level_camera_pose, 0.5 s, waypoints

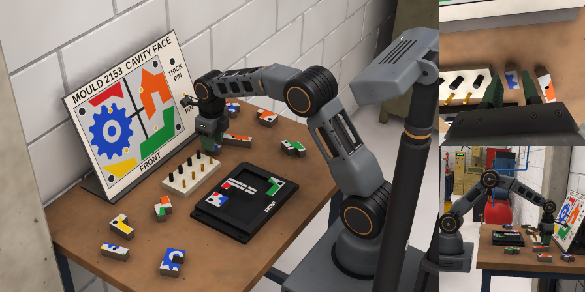R -43 1125 1463, 0 100 0, 51 0 86, 36. Base. Camera 1165, -1 62 79, 100 2 0
R489781616500600500551500586036 B500500500

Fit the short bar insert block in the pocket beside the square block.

R489784616499600501551500586028
